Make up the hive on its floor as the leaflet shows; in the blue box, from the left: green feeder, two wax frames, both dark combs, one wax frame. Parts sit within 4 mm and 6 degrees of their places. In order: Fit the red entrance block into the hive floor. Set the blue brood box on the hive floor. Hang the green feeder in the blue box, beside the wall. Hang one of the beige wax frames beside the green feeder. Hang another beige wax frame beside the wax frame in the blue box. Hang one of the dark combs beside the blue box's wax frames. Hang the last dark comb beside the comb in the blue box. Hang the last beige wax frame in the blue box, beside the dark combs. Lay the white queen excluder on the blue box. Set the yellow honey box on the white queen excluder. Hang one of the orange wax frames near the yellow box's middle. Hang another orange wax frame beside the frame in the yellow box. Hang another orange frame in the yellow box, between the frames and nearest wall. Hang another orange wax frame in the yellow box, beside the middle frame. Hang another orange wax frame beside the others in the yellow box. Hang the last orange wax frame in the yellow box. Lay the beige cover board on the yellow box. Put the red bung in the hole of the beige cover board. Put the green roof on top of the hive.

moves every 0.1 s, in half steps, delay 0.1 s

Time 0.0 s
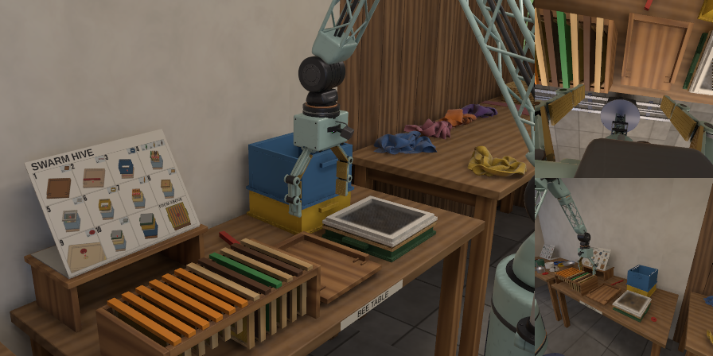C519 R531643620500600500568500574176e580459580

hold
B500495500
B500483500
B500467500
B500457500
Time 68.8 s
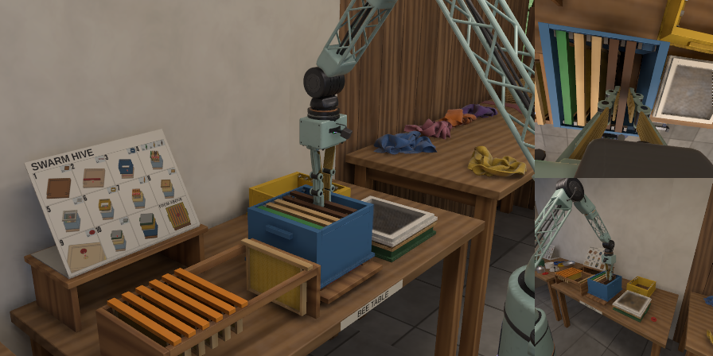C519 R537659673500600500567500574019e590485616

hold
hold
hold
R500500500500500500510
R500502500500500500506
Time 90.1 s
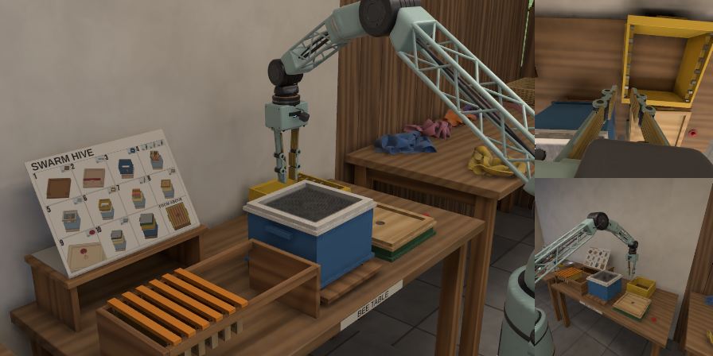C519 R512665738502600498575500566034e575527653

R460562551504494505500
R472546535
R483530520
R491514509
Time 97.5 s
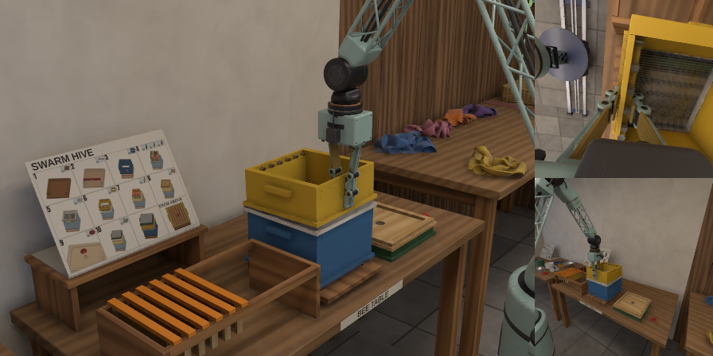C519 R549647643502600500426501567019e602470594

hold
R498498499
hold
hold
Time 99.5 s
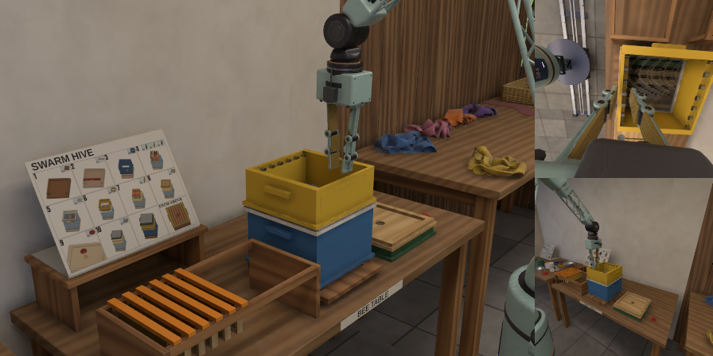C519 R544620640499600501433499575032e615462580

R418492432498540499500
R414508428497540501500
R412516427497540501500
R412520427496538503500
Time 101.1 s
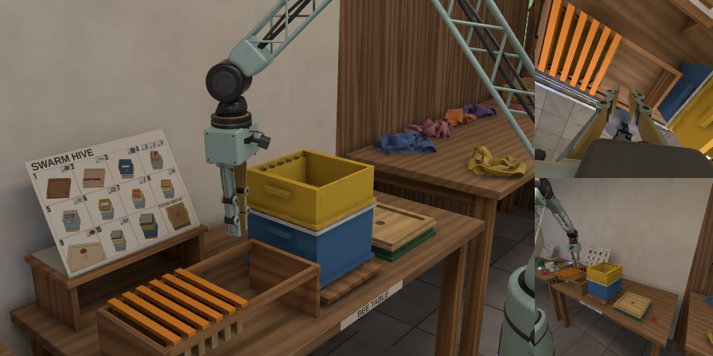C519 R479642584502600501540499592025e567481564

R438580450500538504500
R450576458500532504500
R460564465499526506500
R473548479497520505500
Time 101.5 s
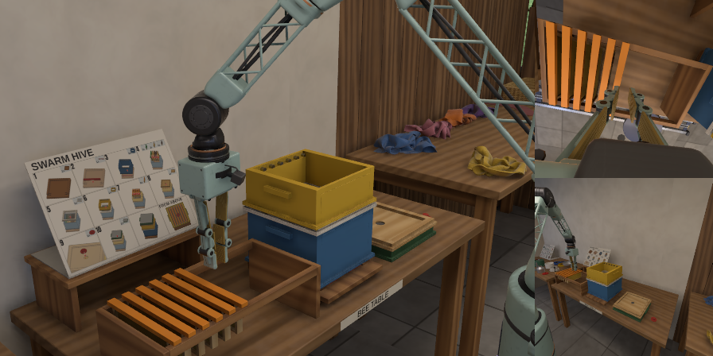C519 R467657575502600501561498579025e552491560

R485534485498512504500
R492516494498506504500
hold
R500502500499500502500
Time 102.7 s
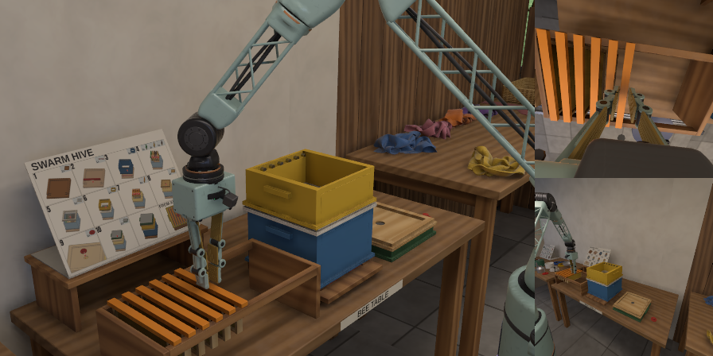C519 R464667572500600500568500574025e545497560

hold
hold
hold
R500500500500500500475
hold
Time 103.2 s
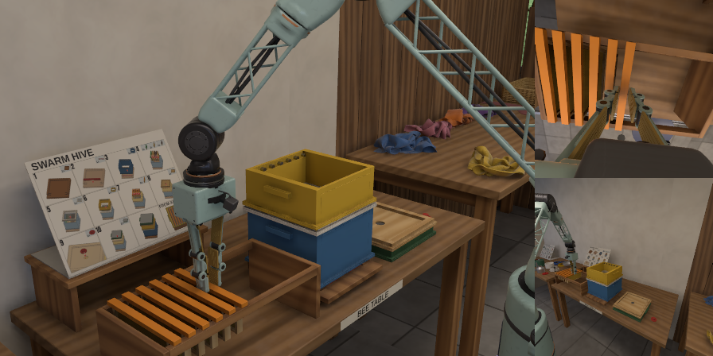C519 R464669572500600500568500574025e544499560

hold
hold
hold
hold
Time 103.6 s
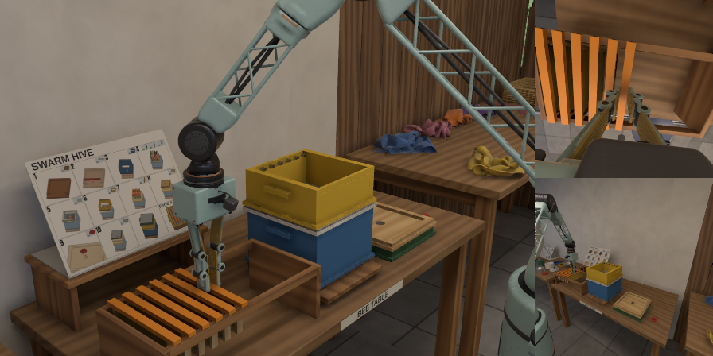C519 R464669572500600500568500574019e544499560

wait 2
R500482500
R500460500
R500426500
R502408501
R508396511
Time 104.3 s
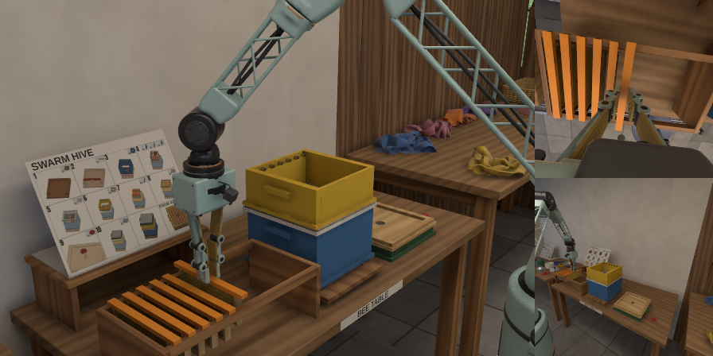C519 R464663572500600500568500574019e548495560

R517398524
R530404543
R542414558
R550422569
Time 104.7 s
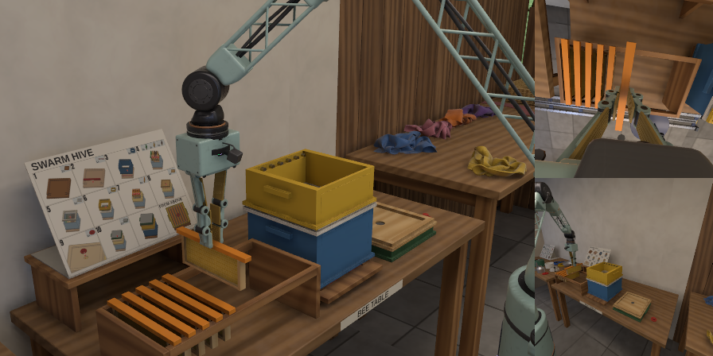C519 R467640577499600500567500574019e561485560

R552426573
R553430575
R557434577
R559438581
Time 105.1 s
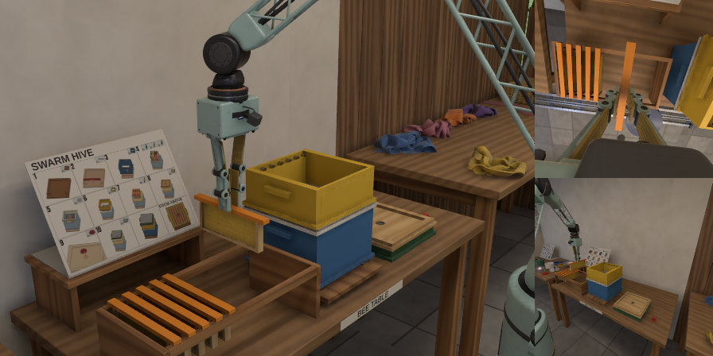C519 R478625591499600499567502574019e575476566

R560442583
R563450587
R564456588
R564460588
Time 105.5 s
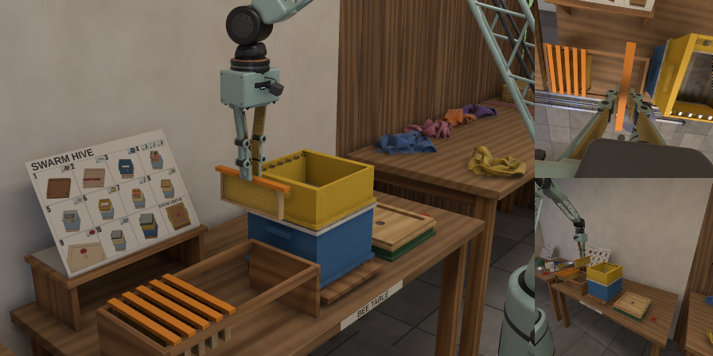C519 R488614605499600499567502574019e587471571

R565464591
R566470593
R568474594
R569480593
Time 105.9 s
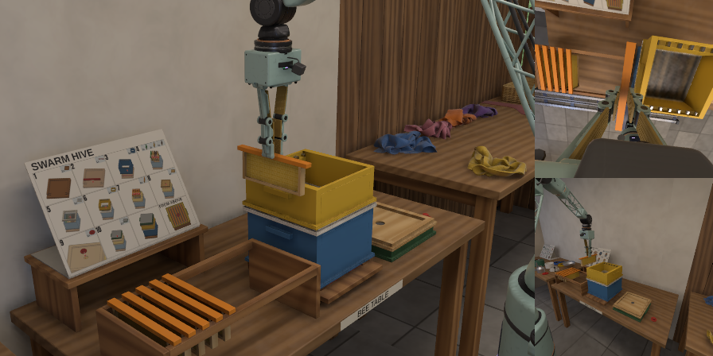C519 R501605623499600499567502574019e597467576

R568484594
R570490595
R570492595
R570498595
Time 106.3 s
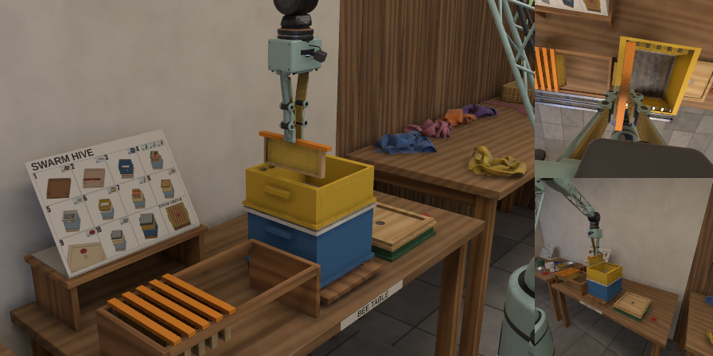C519 R517601645499600499567502574019e604466582

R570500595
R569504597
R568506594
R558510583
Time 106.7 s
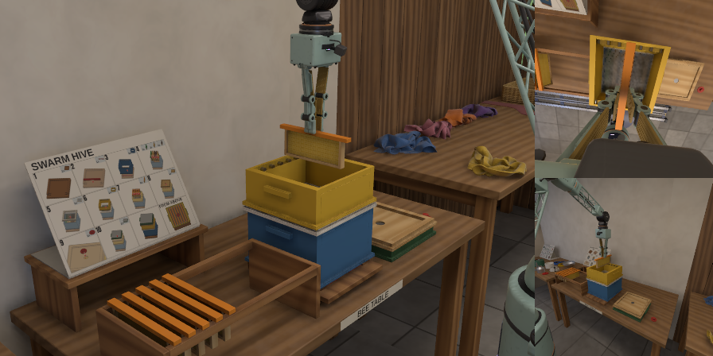C519 R530600661499600498567502574019e609467590

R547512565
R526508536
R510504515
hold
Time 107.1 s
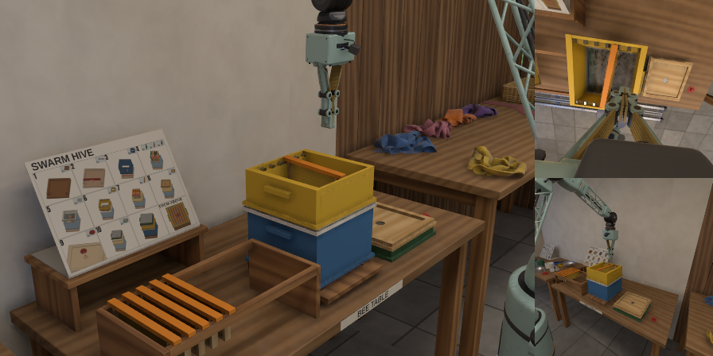C519 R540602677499600498567502574000e611468597

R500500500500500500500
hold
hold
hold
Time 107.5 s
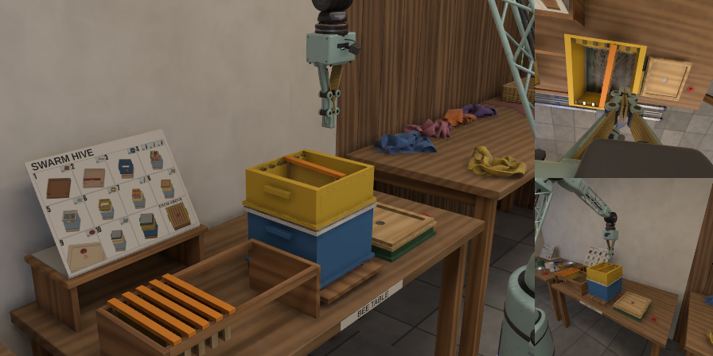C519 R541602677499600499568502574000e611468597

hold
R492514494
R482530484500502500500
R468552470500506500500
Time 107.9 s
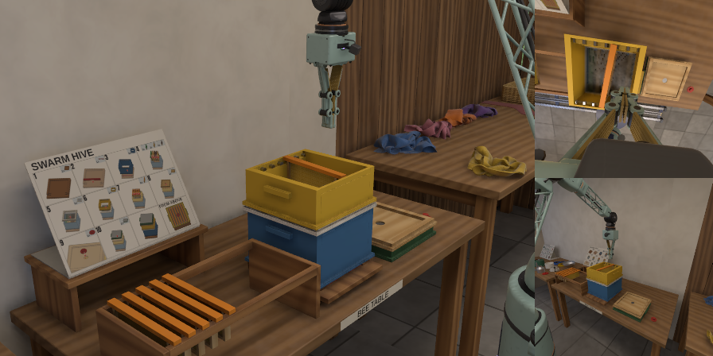C519 R541603677499600499568502574000e611468597

R461564462501508498525
R457566462503512499500
R463558467503514499500
R475540474502510501500
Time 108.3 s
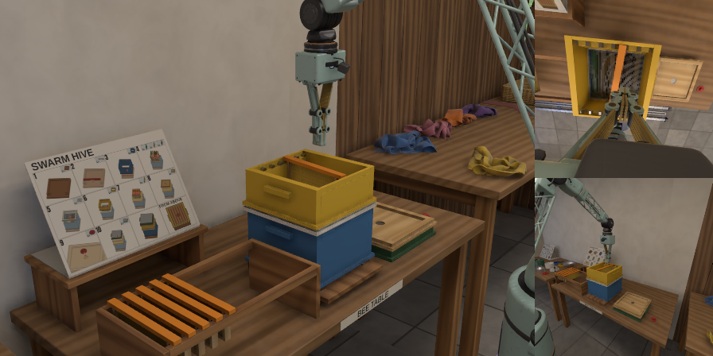C519 R534613671500600499571500571000e604471597

R484526483501506503500
R493512492
hold
hold
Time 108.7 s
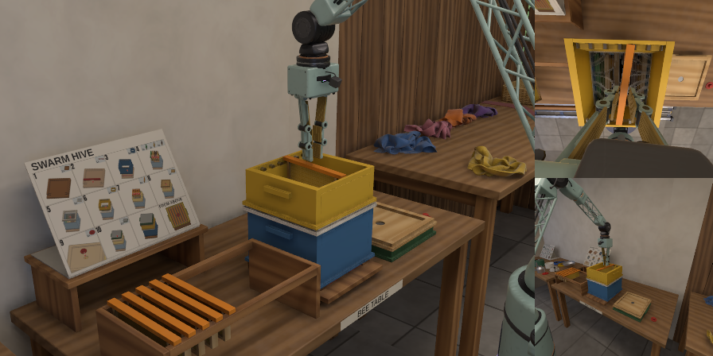C519 R529621666501600500575499566025e600472597

hold
hold
R499518502
R501536503
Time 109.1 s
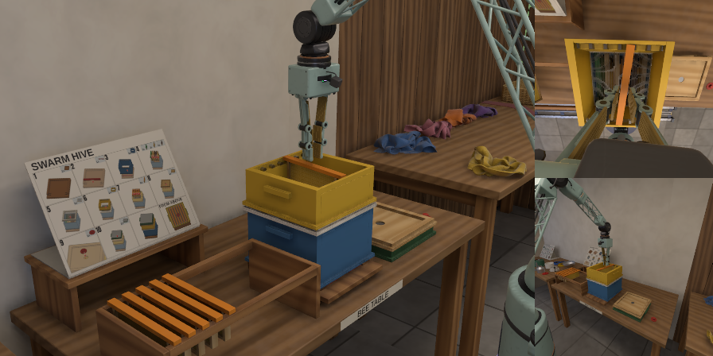C519 R529621666500600500575500566025e601472597

R499542502
R501530498
R501516498500500500500
hold
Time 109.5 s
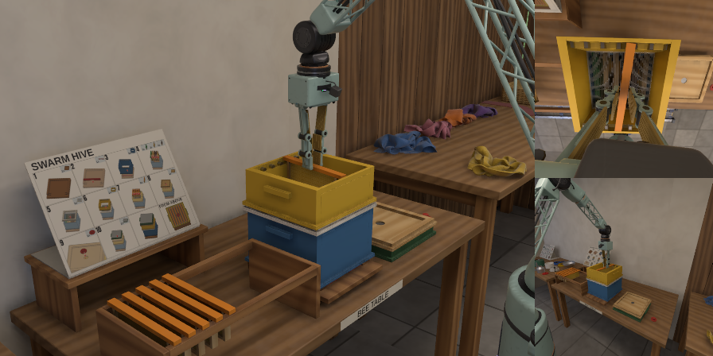C519 R529628666500600500575500566025e598474600

hold
R500498500500500500475
hold
hold
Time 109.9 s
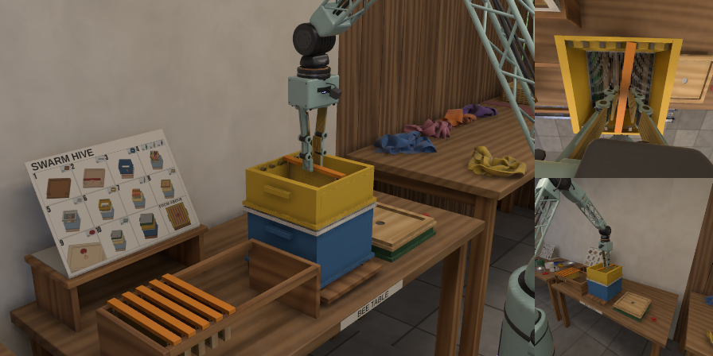C519 R529629666500600500575500566025e598475600

hold
hold
hold
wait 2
R500492500500498500500
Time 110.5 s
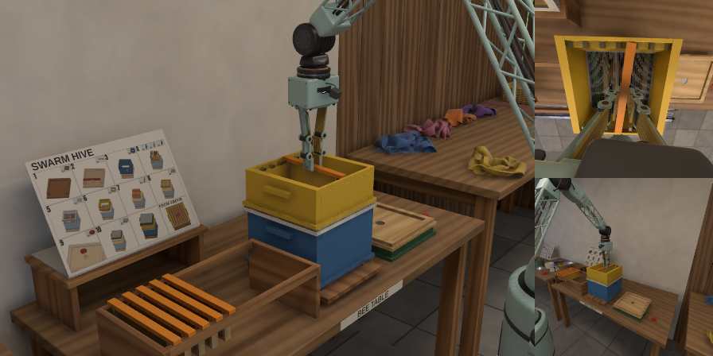C519 R529629666500600500575500566019e598475600

R502486501500494500500
R504486500500488500500
R505492503500484500500
R504496502500488500500
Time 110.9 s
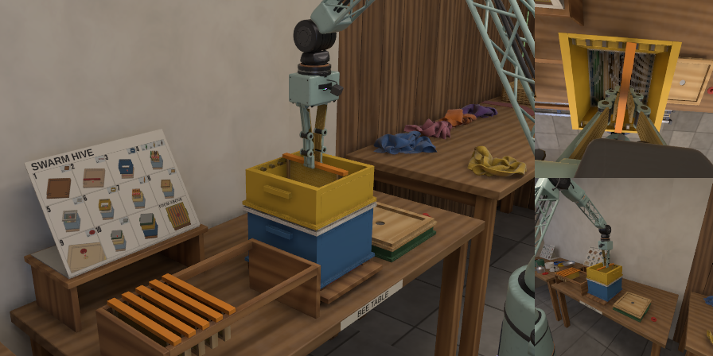C519 R530627666500600500571500570019e599474600

R502496501500492500500
hold
hold
hold
R500512500
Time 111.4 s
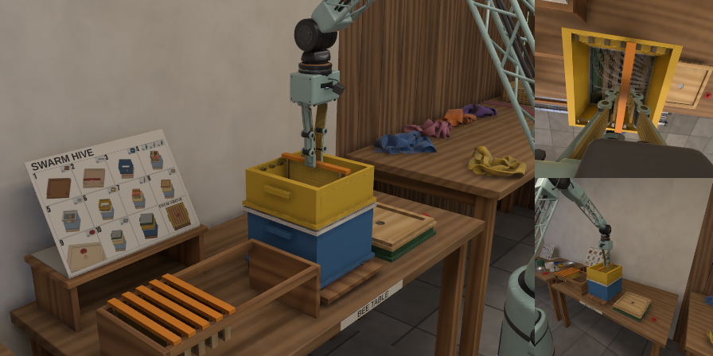C519 R530626667500600500568500574019e599474599

R500522500
R500526500
R500522500
hold
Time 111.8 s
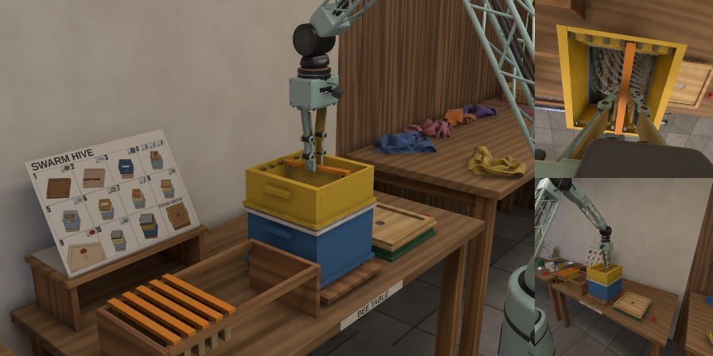C519 R530629667501600499568500574019e597475601

hold
R500498500
R500484500
R500476500
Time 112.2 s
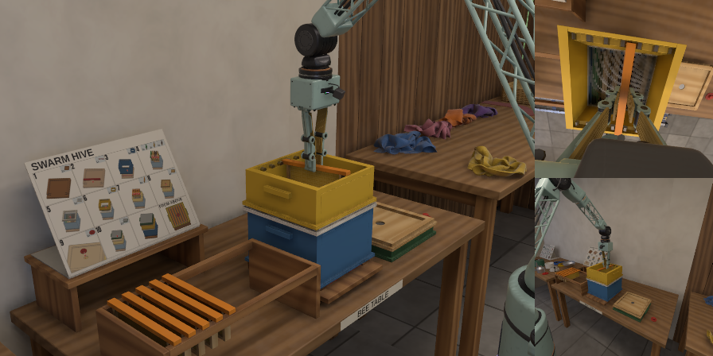C519 R530629667500600500568500574019e598474600

R500474500
R500486500
hold
R500500500
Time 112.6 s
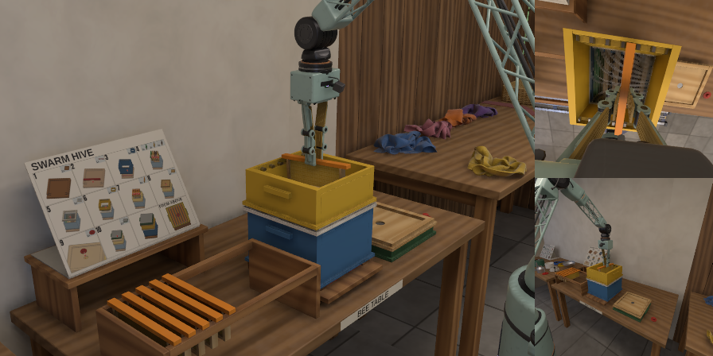C519 R530625667500600500568500574019e600473599

hold
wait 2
R499506502502500501500
R496512503504500505500
R496520503504498505500
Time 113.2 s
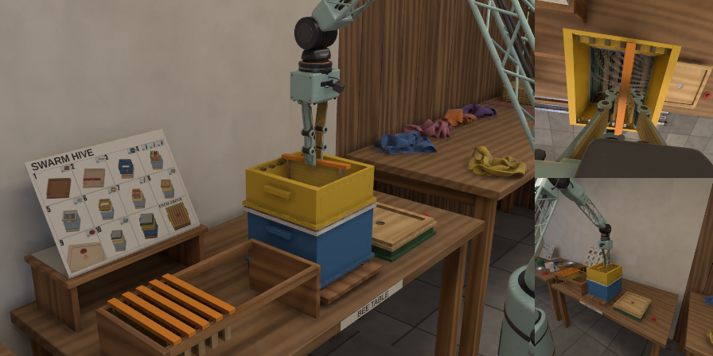C519 R530625667500600500568500574019e600473599

R499522502
R500522500
R500516500
R500508500
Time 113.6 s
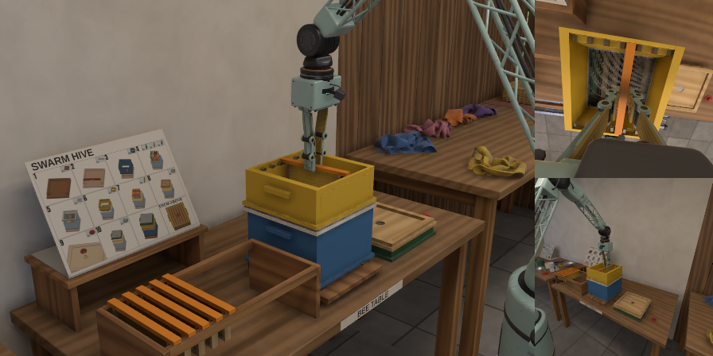C519 R530630667498600502567500574019e599474599

R500504500500500500500
hold
hold
R504500497
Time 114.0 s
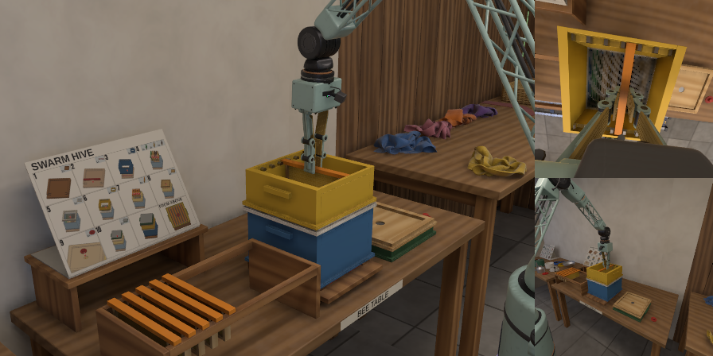C519 R530631667497600503567500574019e599474600

R505502494
hold
hold
hold
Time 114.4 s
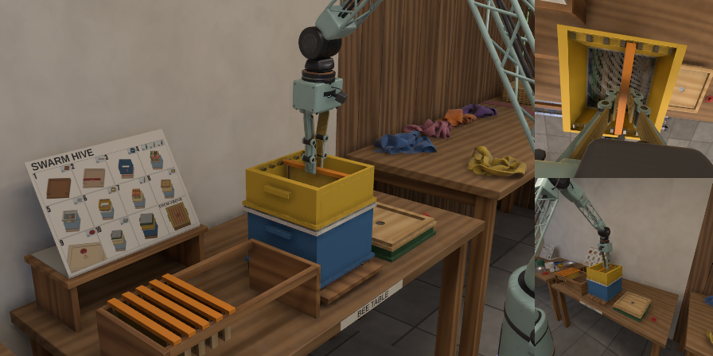C519 R530631666497600503567500574019e599473599

R501500498498500499510
R501500498498500499506
hold
hold
hold
